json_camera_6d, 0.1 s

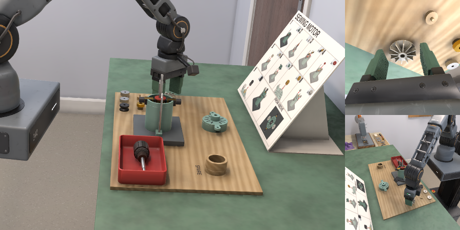R -16 -68 1626, -9 92 39, -65 24 -72, 62. Base. Camera 1409, 8 -92 -39
{"arm": {"position": [-0.016, -0.068, 1.626], "rotation": [0.756, 0.318, -0.572, -0.648, 0.243, -0.722], "gripper": 0.062}, "base": [0.000, 0.000, 0.000]}

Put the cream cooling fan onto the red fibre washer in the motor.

{"arm": {"position": [-0.016, -0.062, 1.628], "rotation": [0.756, 0.318, -0.572, -0.648, 0.244, -0.721], "gripper": 0.062}, "base": [0.000, 0.000, 0.000]}
